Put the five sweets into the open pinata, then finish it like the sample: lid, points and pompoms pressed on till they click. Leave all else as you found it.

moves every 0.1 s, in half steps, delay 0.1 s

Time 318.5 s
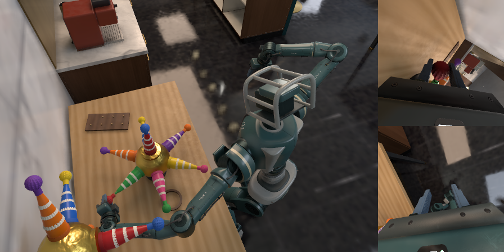C555 R590771529481597518597515519050e670704494 L399805361468550581458417535038e490762319

L507500507
L506500506
L506500506
hold
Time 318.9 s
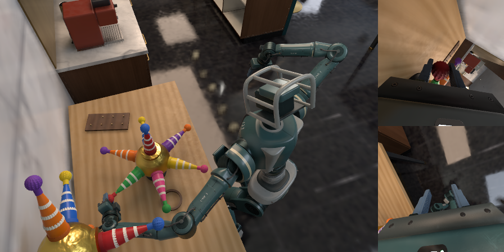C555 R590771529481597518597515519050e670704494 L400805363468550580458417535038e492763318

hold
hold
L505500508500500500506
L511500513
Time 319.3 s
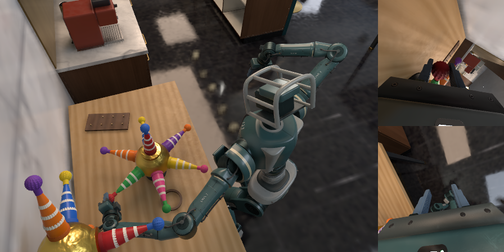C555 R590771529481597518597515519050e670704494 L401805363468550580458417535038e492764318

L512500515
L512500512
L514500516
L514500516
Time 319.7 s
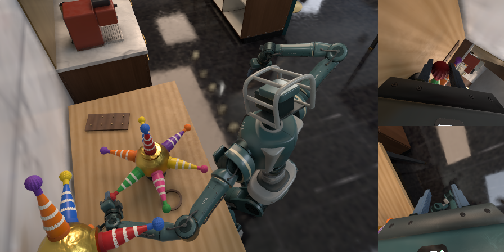C555 R590771529481597518597515519050e670704494 L402805364467550580458416535038e495765316

hold
L514500516
hold
hold
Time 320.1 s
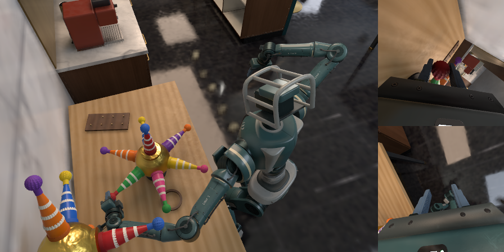C555 R590771529481597518597515519050e670704494 L403804365466550580458416534039e496765315

L507500511
L505500508501504498500
L502500504500502500500
L501500503500500500500
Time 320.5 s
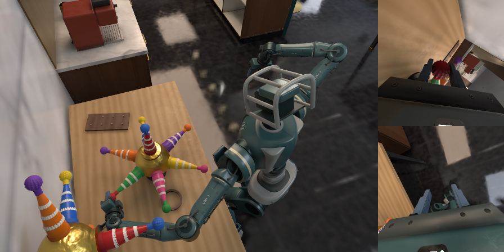C555 R590771529481597518597515519050e670704494 L403804365467550580458416534038e495765316

L500500500
L498500499
hold
hold
L498500499502498501512
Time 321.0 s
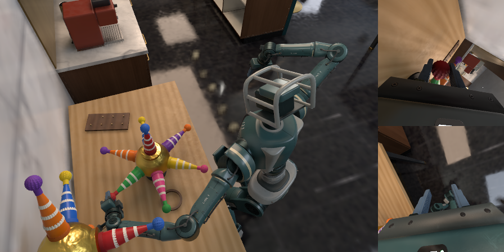C555 R590771529481597518597515519050e670704494 L403804365467550580458416535038e495765316

hold
hold
hold
hold
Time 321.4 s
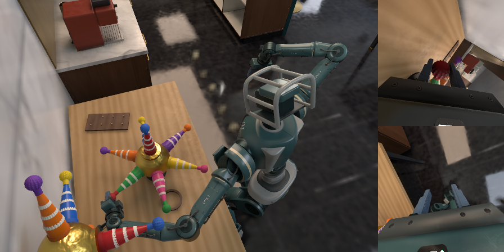C555 R590771529481597518597515519050e670704494 L403804365466549580458416534038e495765316

hold
L501500498
L506492487
L512484472
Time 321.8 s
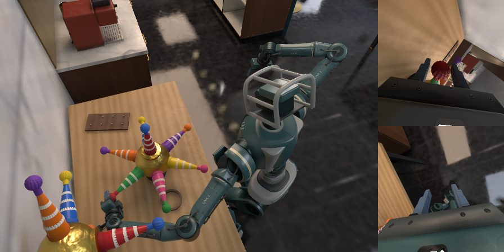C555 R590771529481597518597515519050e670704494 L402804364466549580458416534050e495765316

L519474458
L530470450496502500500
L553474455485508498500
L575480466473514498500
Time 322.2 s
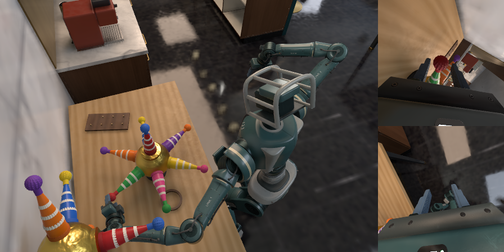C555 R590771529481597518597515519050e670704494 L406800357466550580458416535050e500767313

L584484478463520499500
L582486489457526497500e536486480
L579484497455530496500e527486486
L582480501457532497500
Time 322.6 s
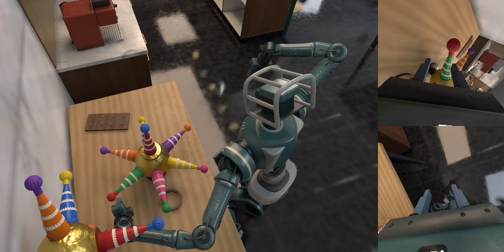C555 R590771529481597518597515519050e670704494 L420796351474566571462426555050e510765307

L584476504459534498500
L586472508461536499500
L589468515462540500500
L592462519467542501500
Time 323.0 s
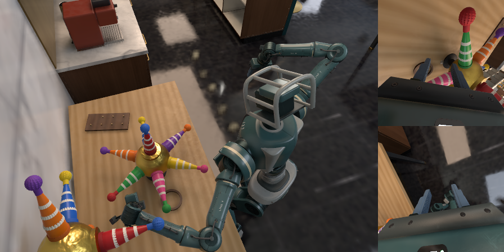C555 R590771529481597518597515519050e670704494 L439791352490587549479451584050e515761305

L593458524470544503500
L593456528472544504500e510476495
Re499502502 L592454533478546505500e516458493
L591452539481546507500e519446495
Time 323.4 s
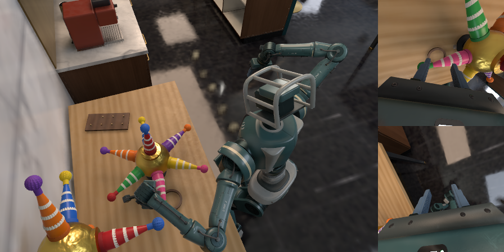C555 R590771529481597518597515519050e670705494 L458783356499596528506472596050e518757303

L588450544487546511500e524440496
L583450548491546515500e524444498
L580450553494546517500e521450501
L576452560496546521500e502470504
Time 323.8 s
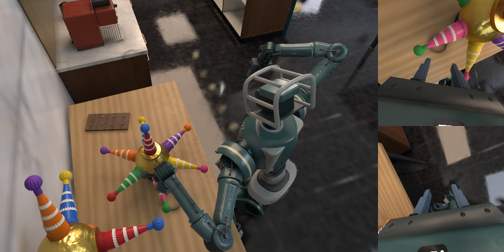C555 R590771529481597518597515519050e670705494 L476772364497599517538486591050e523746302

L566456561500542523500
L553464558503536523500
L536476545504526516500
L521486531504518509500
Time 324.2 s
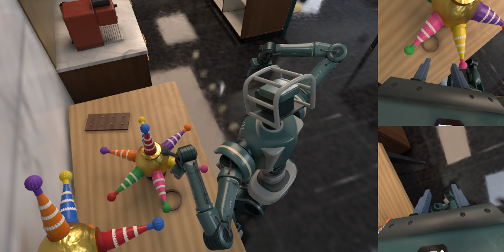C555 R590771529481597518597515519050e670705494 L489763376484597516564498577050e521742303

L510494518502510504500
hold
hold
hold
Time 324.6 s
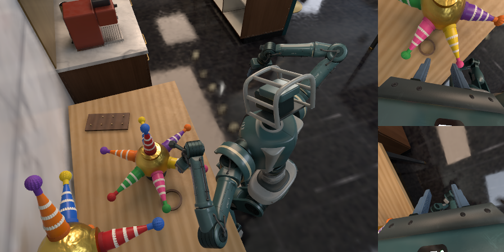C555 R590771529481597518597515519050e670705494 L492762380481596518570500572050e517742304

E507501
E529503
E562507
E596511
E624514
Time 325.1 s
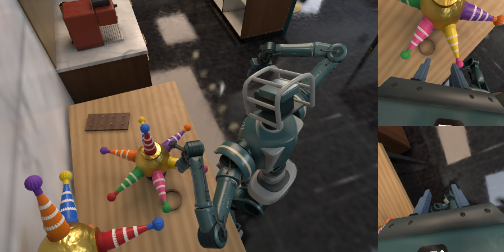C555 R590771529481597518597515519050e670705494 L492762380481596519570500572050e517743304

E640515
E642516
E629514
E603512
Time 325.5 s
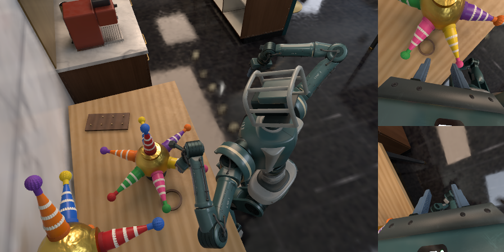C555 R590771529481597518597515519050e670705494 L492762380481596519570500571050e517743304

E566507
hold
hold
hold
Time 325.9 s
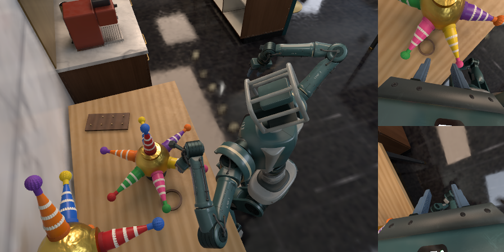C555 R590771529481597518597515519050e670705494 L492762380481596519570500571050e517743304

hold
hold
hold
hold
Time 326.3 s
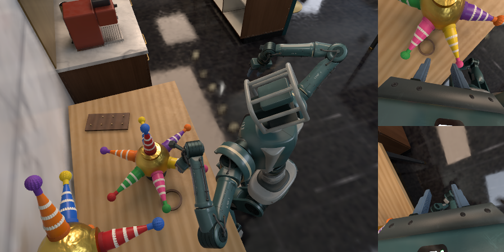C555 R590771529481597518597515519050e670705494 L492762380481596519570500571050e517743304

hold
hold
hold
hold
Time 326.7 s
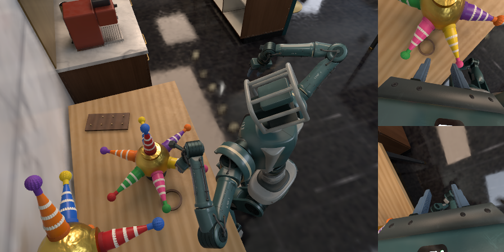C555 R590771529481597518597515519050e670705494 L492762380481596519570500571050e517743304

done
